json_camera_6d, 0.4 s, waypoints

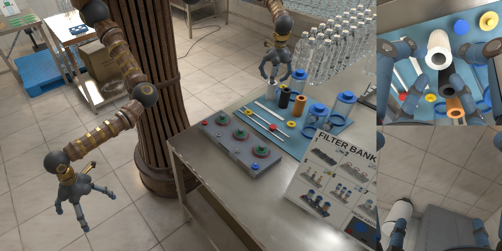R -426 329 1056, 8 72 69, 26 65 -71, 195, tips 0 -110 179, 109 0 179, 0 109 179, -109 0 179. L 454 -255 1334, 8 72 69, 41 -66 63, 58, tips 0 39 179, 39 0 179, 0 -39 179, -39 0 179. Base. Camera 924, -8 -72 -69
{"right": {"position": [-0.426, 0.329, 1.056], "rotation": [0.961, -0.242, 0.136, 0.265, 0.650, -0.712], "gripper": 0.195, "thumb": [0.000, -0.110, 0.179], "index": [0.109, 0.000, 0.179], "middle": [0.000, 0.109, 0.179], "ring": [-0.109, 0.000, 0.179]}, "left": {"position": [0.454, -0.255, 1.334], "rotation": [-0.907, -0.236, 0.350, 0.414, -0.657, 0.630], "gripper": 0.058, "thumb": [0.000, 0.039, 0.179], "index": [0.039, 0.000, 0.179], "middle": [0.000, -0.039, 0.179], "ring": [-0.039, 0.000, 0.179]}, "base": [0.000, 0.000, 0.000]}

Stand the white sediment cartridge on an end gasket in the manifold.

{"right": {"position": [-0.426, 0.329, 1.056], "rotation": [0.961, -0.242, 0.136, 0.265, 0.651, -0.712], "gripper": 0.195, "thumb": [0.000, -0.110, 0.179], "index": [0.109, 0.000, 0.179], "middle": [0.000, 0.109, 0.179], "ring": [-0.109, 0.000, 0.179]}, "left": {"position": [0.457, -0.228, 1.359], "rotation": [-0.907, -0.235, 0.350, 0.414, -0.656, 0.631], "gripper": 0.062, "thumb": [0.000, 0.041, 0.179], "index": [0.040, 0.000, 0.179], "middle": [0.000, -0.041, 0.178], "ring": [-0.041, 0.000, 0.179]}, "base": [0.000, 0.000, 0.000]}
